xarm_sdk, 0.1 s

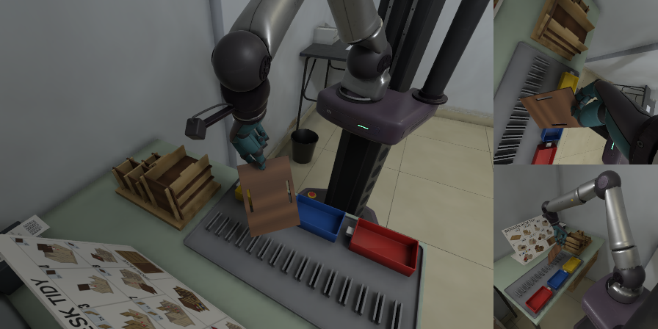R 516 66 218, -28 41 -87, -7 -91 -41, 0, tips 17 49 120, 22 64 126, 3 61 125, -10 40 66, -21 39 59. Base. Camera 767 361 558, -44 -61 -66, -79 61 -5
arm.set_servo_cartesian([515.7, 66.4, 217.6, -154.9, 16.8, 3.2])
arm.set_gripper_position(0)
arm.move_thumb(17.0, 48.9, 120.1)
arm.move_index(21.5, 63.9, 126.4)
arm.move_middle(2.7, 61.3, 125.4)
arm.move_ring(-9.7, 40.1, 66.0)
arm.move_little(-21.1, 39.1, 59.4)
base.move(0.0, 0.0, 0.0)

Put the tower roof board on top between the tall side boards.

arm.set_servo_cartesian([524.9, 25.1, 219.1, -145.2, 16.9, -1.0])
arm.move_thumb(17.1, 59.9, 114.8)
arm.move_index(21.2, 56.6, 124.5)
arm.move_middle(3.2, 55.8, 123.2)
arm.move_ring(-9.8, 40.2, 65.7)
arm.move_little(-21.0, 39.3, 59.4)
